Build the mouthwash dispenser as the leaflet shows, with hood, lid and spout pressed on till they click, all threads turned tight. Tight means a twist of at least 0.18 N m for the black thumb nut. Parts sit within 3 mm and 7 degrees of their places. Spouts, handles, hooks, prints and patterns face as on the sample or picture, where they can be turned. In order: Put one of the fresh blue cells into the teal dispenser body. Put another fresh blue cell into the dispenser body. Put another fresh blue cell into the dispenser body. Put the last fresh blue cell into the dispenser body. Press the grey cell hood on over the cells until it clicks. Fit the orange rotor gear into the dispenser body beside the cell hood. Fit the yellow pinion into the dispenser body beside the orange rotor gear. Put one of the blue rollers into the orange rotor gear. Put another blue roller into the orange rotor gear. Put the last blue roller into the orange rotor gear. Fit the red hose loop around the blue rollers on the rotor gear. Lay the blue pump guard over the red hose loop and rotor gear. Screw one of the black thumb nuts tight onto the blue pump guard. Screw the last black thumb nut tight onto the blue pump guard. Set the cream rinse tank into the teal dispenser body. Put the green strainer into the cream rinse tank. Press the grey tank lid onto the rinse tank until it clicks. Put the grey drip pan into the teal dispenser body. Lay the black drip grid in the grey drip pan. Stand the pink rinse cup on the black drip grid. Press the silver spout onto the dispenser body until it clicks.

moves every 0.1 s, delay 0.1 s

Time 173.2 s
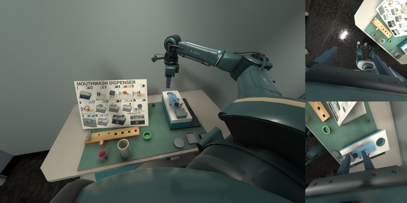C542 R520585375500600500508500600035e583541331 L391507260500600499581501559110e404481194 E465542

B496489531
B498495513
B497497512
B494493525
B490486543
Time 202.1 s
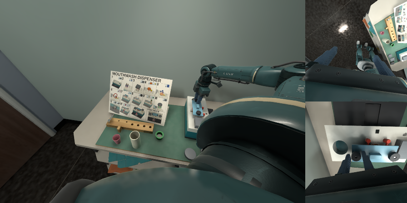C542 R572618378499600500524500403033e605541314 L391507260500600499581501559110e406480192 E465542

R500500500500446500500
R500500500500446500500
R500500500500445500500
R500500500500445500500
R500500500500445500500
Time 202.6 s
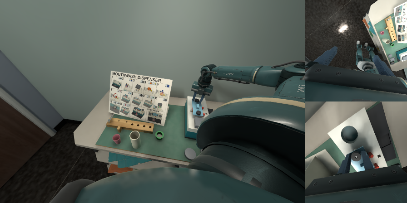C542 R572618378499600500596501471033e605541314 L391507260500600499581501559110e406480192 E465542

R500500500500449500500
R500500500500469500500
hold
R500500500500499500500
hold
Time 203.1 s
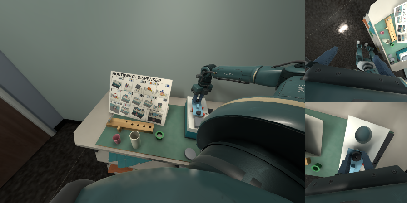C542 R572618378499600500596501529033e605541314 L391507260500600499581501559110e406480192 E465542

R500500500500504500489
R500500500500523500500
R500500500499543500500
R500500500499552500500
R500500500500554500500
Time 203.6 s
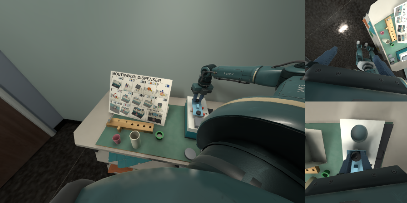C542 R572618378499600500600501495027e605541314 L391507260500600499581501559110e406480192 E465542

R500500500500555500494
R500500500500554500500
R500499500500554500500
R500499500500554500500
R500499500500554500500
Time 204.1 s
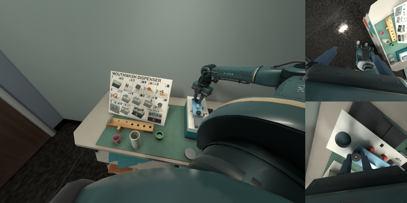C542 R572618378499600500538500407027e605540314 L391507260500600499581501559110e406480192 E465542

R500499500500555500500
R500499500500555500500
R500499500500554500500
R500499500500554500500
R500499500500554500500
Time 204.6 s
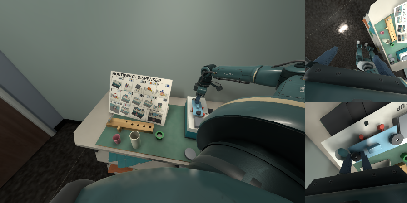C542 R572618378499600500440500420027e605540314 L391507260500600499581501559110e406480192 E465542

R500499500500555500500
R500499500500554500500
R500499500500554500500
R500499500500555500500
R500499500500554500500
